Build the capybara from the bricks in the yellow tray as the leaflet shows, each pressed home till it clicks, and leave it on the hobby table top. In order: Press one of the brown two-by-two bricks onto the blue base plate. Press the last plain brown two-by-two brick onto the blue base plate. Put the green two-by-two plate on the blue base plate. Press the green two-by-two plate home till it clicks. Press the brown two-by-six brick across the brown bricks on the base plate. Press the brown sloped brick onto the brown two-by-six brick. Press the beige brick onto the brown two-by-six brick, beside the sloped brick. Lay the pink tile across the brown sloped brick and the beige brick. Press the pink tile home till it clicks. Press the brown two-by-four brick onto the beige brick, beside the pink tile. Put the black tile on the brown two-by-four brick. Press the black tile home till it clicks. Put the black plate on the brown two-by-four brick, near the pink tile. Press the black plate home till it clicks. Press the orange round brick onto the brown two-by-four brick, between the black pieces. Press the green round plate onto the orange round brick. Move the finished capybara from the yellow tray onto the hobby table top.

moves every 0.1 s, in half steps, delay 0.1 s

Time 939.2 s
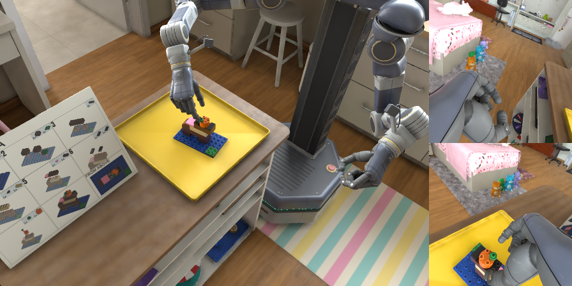C550 R490693441542590489478498403032t515512625i515575626m506543574r490541566l479539559e478663548 L582688378419558511513501599004t517467606i518439608m507457574r490459566l478460559e649715451

R498516510492524475500t500501499i500494499m500500499r500500499
R497516509492526475500t500503500i499500500m500500501r500499500
R499518508490526477500i500502500m500500501
R499522508490524477500t500501500i500501500
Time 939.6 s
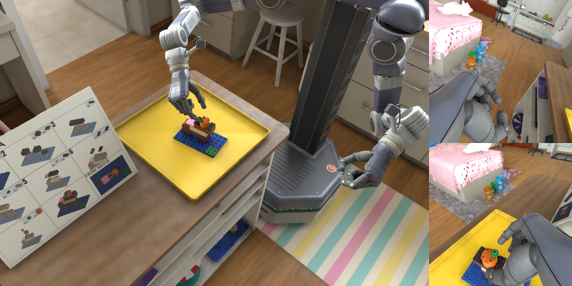C550 R490696442555579475459499409028t515515624i515573625m506543574r490540566l479539559e482671554 L582688378419558511513501599004t517467606i518439608m507457574r490459566l478460559e649715451

R499524508491522479500t500503500i500501500
R499516506494514489500t500502500r500501500
R501508504
hold
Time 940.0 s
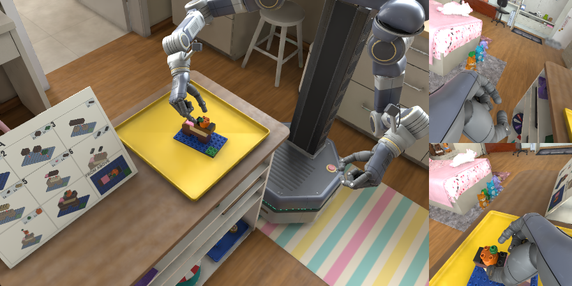C550 R489699443560571463447500415026t515518625i515575625m506543575r490540566l479539559e488679560 L582688378419558511513501599004t517467606i518439608m507457574r490459566l478460559e649715451

hold
hold
hold
R500500502
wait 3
R500522502498500498500e502504502
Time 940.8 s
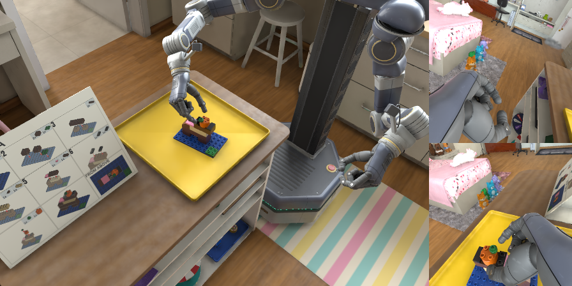C550 R489699443560571463448500415025t515518625i515575625m506543575r490540566l479539559e488679560 L582688378419558511513501599004t517467606i518439608m507457574r490459566l478460559e649715451

R502542502
R502540502
R500528502
R500514502
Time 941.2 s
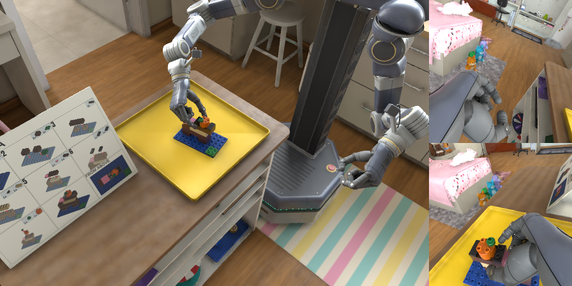C550 R489706443561570463448500415025t515518625i515575625m506543575r490540566l479539559e490682560 L582688378419558511513501599004t517467606i518439608m507457574r490459566l478460559e649715451

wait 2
Rt500504500i500496500
Rt500505500i500495500
Rt500505500i500495500
Rt500505500i500494500
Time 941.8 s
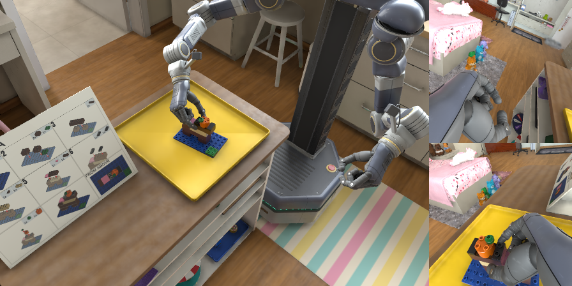C550 R489707443561570463448500415021t515521625i515572626m506543575r490540566l479539559e491683560 L582688378419558511513501599004t517467606i518439608m507457574r490459566l478460559e649715451

Rt500505500i500494500
Rt500505500i500499500
Rt500505499i501494499m500500499
Rt501513496i502486496m500500497r500500498l500501498
Rt501521493i503477492r500500497
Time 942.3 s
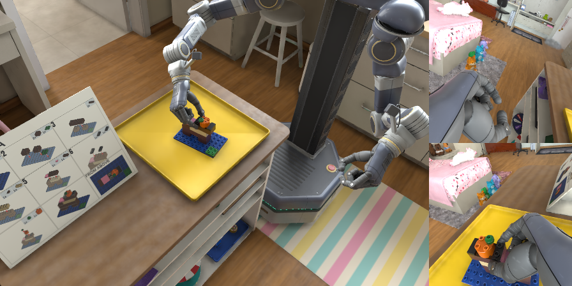C550 R489707443561570463448500415015t515526625i515568626m506543573r490541566l479539559e491683560 L582688378419558511513501599004t517467606i518439608m507457574r490459566l478460559e649715451

Rt502522493i503477492m500500497l501500497
R500498500t502523493i503477492m500500497r500500497l501500498
R497482492500504500500m500500497r500500497l501500498
R491464481500508500500m500500497l500500498
